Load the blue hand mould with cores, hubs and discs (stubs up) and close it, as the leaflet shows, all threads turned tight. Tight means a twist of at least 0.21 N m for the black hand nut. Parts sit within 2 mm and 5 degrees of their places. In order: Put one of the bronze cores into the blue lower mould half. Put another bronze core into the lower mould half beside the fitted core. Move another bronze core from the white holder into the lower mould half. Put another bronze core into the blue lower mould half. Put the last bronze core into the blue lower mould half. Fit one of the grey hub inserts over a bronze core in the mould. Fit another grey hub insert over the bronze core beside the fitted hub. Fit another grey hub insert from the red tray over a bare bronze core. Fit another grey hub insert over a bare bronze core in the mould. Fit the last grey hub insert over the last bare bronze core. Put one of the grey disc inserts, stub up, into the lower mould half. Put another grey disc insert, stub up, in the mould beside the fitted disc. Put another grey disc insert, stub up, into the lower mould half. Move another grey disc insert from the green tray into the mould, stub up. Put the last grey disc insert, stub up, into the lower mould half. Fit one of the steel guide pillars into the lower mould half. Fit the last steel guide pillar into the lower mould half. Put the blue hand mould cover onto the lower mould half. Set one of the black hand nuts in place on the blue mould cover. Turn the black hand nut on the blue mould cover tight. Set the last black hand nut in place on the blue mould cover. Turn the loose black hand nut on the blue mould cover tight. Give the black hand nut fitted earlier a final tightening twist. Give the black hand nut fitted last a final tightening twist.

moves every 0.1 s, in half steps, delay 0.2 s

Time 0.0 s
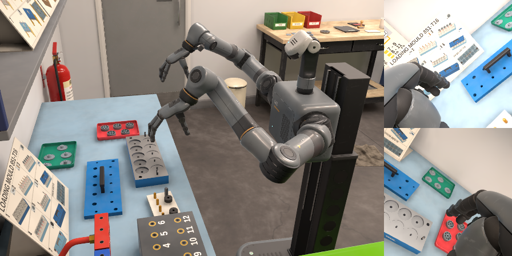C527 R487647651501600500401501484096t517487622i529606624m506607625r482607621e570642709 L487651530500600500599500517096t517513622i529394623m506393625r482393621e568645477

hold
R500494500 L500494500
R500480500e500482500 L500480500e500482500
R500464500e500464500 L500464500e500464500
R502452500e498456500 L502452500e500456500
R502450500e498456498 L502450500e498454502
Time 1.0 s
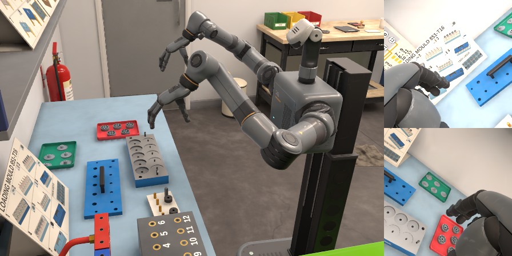C527 R487634651501600500401501484096t517487622i529606624m506607625r482607621e570631709 L487638530500600500599500517096t517513622i529394623m506393625r482393621e568634477

hold
hold
hold
hold
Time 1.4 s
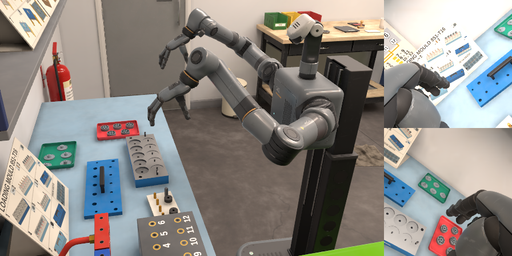C527 R487632651501600500401501484096t517487622i529606623m506607625r482607621e570627709 L487636530500600500599500517096t517513622i529394623m506393625r482393621e568630477

hold
Rr500495501
Rr502473499
Rr505441478
Rr504441453
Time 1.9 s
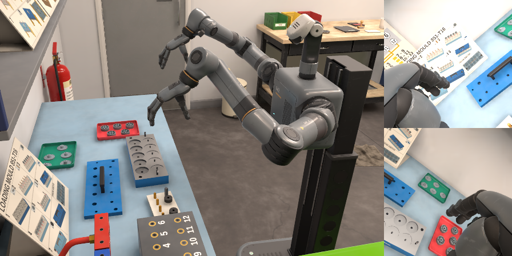C527 R487632651501600500401501484096t517487622i529606623m506607625r482606621e570627709 L487636530500600500599500517096t517513622i529394623m506393625r482393621e568630477

Rr502464448
hold
hold
hold
